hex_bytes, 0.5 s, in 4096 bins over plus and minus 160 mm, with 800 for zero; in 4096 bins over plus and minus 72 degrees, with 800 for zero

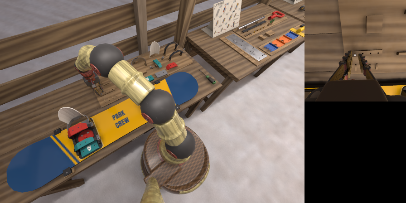R -412 812 531, 0 100 0, 86 0 52, 22. Base. Camera 867, 0 88 48, 100 -1 0

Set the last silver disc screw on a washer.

7E78038FA800800800D61800800800
